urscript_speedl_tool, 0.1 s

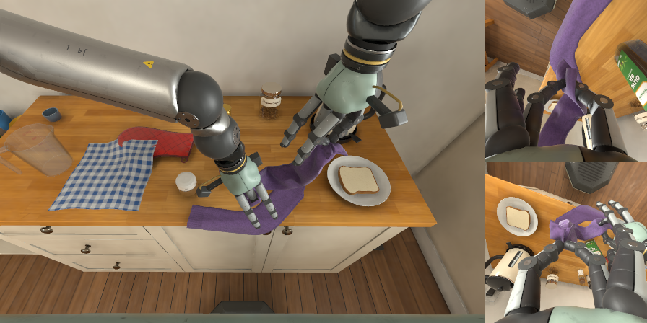R 160 301 290, 0 100 0, -92 0 -38, 0, tips 0 -12 146, 23 78 145, 0 4 147, -23 78 145. L 21 487 281, 27 96 9, -39 2 92, 0, tips 0 11 146, 23 -78 145, 0 -5 148, -23 -78 145. Base. Head 0 52. Camera 1546, 0 79 61, 100 0 0

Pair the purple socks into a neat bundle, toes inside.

speedl(in_tool([0.021, -0.033, 0.071, 0.01, -0.03, -0.76]), a=5) # right
rq_move(255) # right
set_thumb([0.000, 0.000, 0.000]) # right
set_index([0.000, 0.000, 0.000]) # right
set_middle([0.000, 0.000, 0.000]) # right
set_ring([0.000, 0.000, 0.000]) # right
speedl(in_tool([0.064, -0.018, -0.037, 0.11, 0.31, 0.01]), a=5) # left
rq_move(255) # left
set_thumb([0.000, 0.000, 0.000]) # left
set_index([0.000, 0.000, 0.000]) # left
set_middle([0.000, 0.000, 0.000]) # left
set_ring([0.000, 0.000, 0.000]) # left
set_base([0.000, 0.000, 0.00])
set_head([0.00, 0.00])
